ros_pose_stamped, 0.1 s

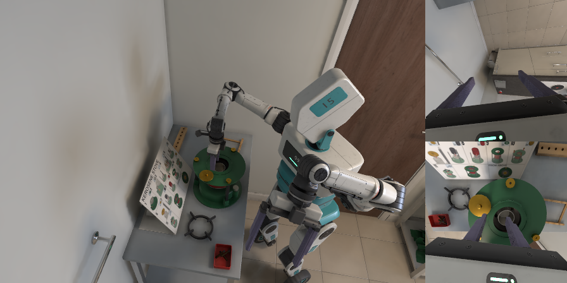R 402 -276 260, 0 0 -100, -68 -73 1, 56. L 551 341 619, 48 28 -83, -76 60 -24, 128. Base. Camera 878 569 1398, -33 -62 -71, -90 44 4
right_pose: {position: {x: 0.4024, y: -0.2763, z: 0.2602}, orientation: {x: 0.930, y: -0.368, z: 0.000, w: 0.003}}
right_gripper: {position: 0.0557}
left_pose: {position: {x: 0.5509, y: 0.3411, z: 0.6187}, orientation: {x: -0.446, y: 0.846, z: 0.014, w: 0.294}}
left_gripper: {position: 0.1280}
base: {forward: 0.0000, left: 0.0000, turn_left: 0.000}

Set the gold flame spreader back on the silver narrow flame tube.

right_pose: {position: {x: 0.4406, y: -0.2571, z: 0.2587}, orientation: {x: 0.930, y: -0.368, z: 0.001, w: 0.003}}
right_gripper: {position: 0.0321}
left_pose: {position: {x: 0.5511, y: 0.3416, z: 0.6183}, orientation: {x: -0.446, y: 0.846, z: 0.013, w: 0.293}}
base: {forward: -0.0001, left: 0.0000, turn_left: 0.000}
